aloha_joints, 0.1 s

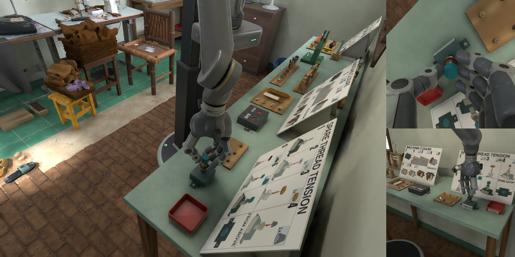R joints 61 52 24 91 -41 50 -105, 494 -418 103, 0 0 -100, 39 92 0, 23, tips 0 -23 175, 30 17 177, 0 23 178, -30 19 177. Torso joints 865. Camera 825 -748 603, -59 48 -65, 58 81 8
[1.059, 0.900, 0.412, 1.590, -0.707, 0.871, -1.829, 0.15, 0.000, -0.023, 0.175, 0.030, 0.017, 0.177, 0.000, 0.023, 0.178, -0.030, 0.019, 0.177, 0.865]

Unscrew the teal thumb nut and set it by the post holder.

[1.114, 0.920, 0.491, 1.594, -0.803, 0.896, -2.129, 0.05, 0.000, -0.020, 0.175, 0.030, 0.017, 0.177, 0.000, 0.019, 0.177, -0.030, 0.019, 0.176, 0.866]
